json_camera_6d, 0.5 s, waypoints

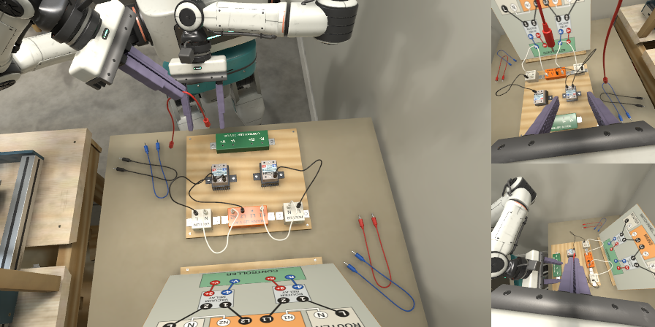R -129 -134 575, 61 35 71, -19 94 -30, 2. L -102 -102 808, 5 84 55, -100 7 -1, 70. Base. Camera 930, -2 -40 -91
{"right": {"position": [-0.129, -0.134, 0.575], "rotation": [0.768, -0.051, -0.638, -0.186, 0.936, -0.299], "gripper": 0.002}, "left": {"position": [-0.102, -0.102, 0.808], "rotation": [0.048, 0.544, -0.838, -0.997, 0.070, -0.012], "gripper": 0.070}, "base": [0.000, 0.000, 0.000]}

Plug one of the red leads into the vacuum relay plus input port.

{"right": {"position": [-0.103, -0.135, 0.569], "rotation": [0.699, -0.314, -0.642, 0.047, 0.917, -0.397], "gripper": 0.000}, "left": {"position": [-0.102, -0.102, 0.808], "rotation": [0.048, 0.544, -0.838, -0.997, 0.070, -0.012], "gripper": 0.070}, "base": [0.000, 0.000, 0.000]}
